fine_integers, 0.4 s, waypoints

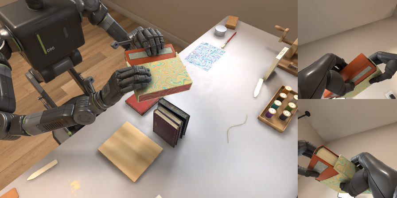R 632 26 1155, 51 86 -4, 14 -4 99, 33, tips 14 20 124, 21 67 126, 4 68 125, -12 69 122, -27 69 109. L 585 98 1161, 88 -45 -13, -10 9 -99, 29, tips 15 -23 124, 21 -66 126, 4 -66 125, -13 -64 123, -28 -63 109. Camera 936 -276 1608, -42 44 -80, 73 69 0
63234,2553,115481,6850,19681,19684,3326,1447,1961,12427,2107,6739,12552,436,6836,12496,-1237,6864,12184,-2729,6872,10873,58534,9808,116103,-9789,16759,-14395,2856,1532,-2252,12448,2131,-6621,12577,406,-6595,12518,-1263,-6396,12250,-2800,-6319,10934

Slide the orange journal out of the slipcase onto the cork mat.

63218,2540,115632,6904,19608,19808,1829,2064,6172,10821,2024,4821,11923,409,5950,12185,-1205,6330,12065,-2818,6615,10844,58567,9137,116047,-10457,16018,-13502,1295,1632,-4452,11847,2031,-5321,12177,406,-6095,12318,-1256,-5898,12048,-2700,-6119,10934
